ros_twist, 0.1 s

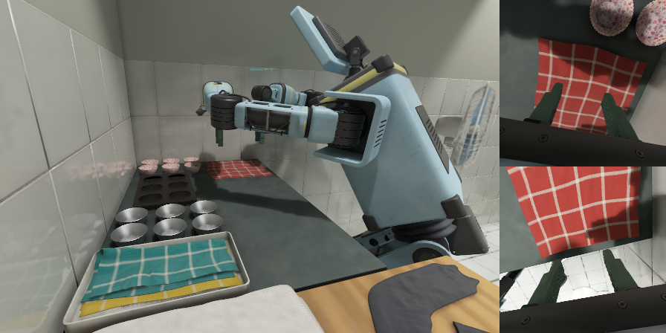R 517 28 140, 1 0 -100, 82 -58 1, 56. L 619 188 137, 0 0 -100, 82 -58 0, 55. Base. Camera -128 909 357, 59 -75 -30, -78 -63 3

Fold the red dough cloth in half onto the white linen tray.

right_twist: {linear: {x: 0.013, y: 0.004, z: -0.060}, angular: {x: 0.00, y: 0.00, z: 0.00}}
right_gripper: {position: 0.056}
left_twist: {linear: {x: 0.024, y: -0.002, z: -0.060}, angular: {x: 0.00, y: 0.00, z: 0.00}}
left_gripper: {position: 0.055}
cmd_vel: {linear: {x: 0.000, y: 0.000}, angular: {z: 0.00}}
